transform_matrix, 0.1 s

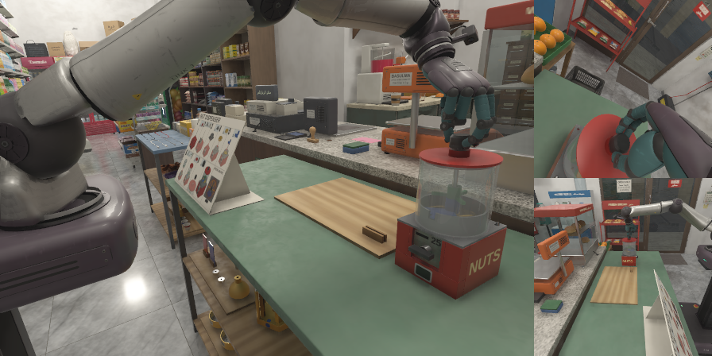R 679 -208 266, 1 1 -100, -23 -97 -1, 26, tips 13 27 124, 24 67 125, 6 68 125, -10 40 59, -21 40 54. Base. Camera 128 -511 391, 45 84 -31, 87 -50 -7
matrix: 0.973 -0.231 0.005 0.679 -0.231 -0.973 0.006 -0.208 0.004 -0.007 -1.000 0.266; gripper: 0.026; thumb: 0.013 0.027 0.124; index: 0.024 0.067 0.125; middle: 0.006 0.068 0.125; ring: -0.010 0.040 0.059; little: -0.021 0.040 0.054
base: 0.000 0.000 0.000

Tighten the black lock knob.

matrix: 0.969 -0.248 -0.003 0.678 -0.248 -0.969 -0.004 -0.209 -0.002 0.005 -1.000 0.267; gripper: 0.027; thumb: 0.014 0.025 0.124; index: 0.024 0.069 0.125; middle: 0.006 0.069 0.125; ring: -0.010 0.040 0.060; little: -0.021 0.040 0.055
